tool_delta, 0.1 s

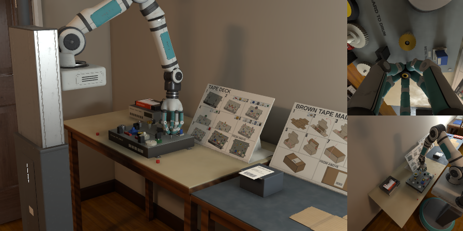R -11 595 1918, -4 98 -19, 90 -4 -44, 16, tips 0 -16 147, 17 -6 146, 10 13 146, -9 13 146, -15 -4 147. Base. Camera 1484, 0 26 96, 100 0 0

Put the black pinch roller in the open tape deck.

R502500505500500500485t500509495i488503494m492491494r507492494l513501493 B500500500
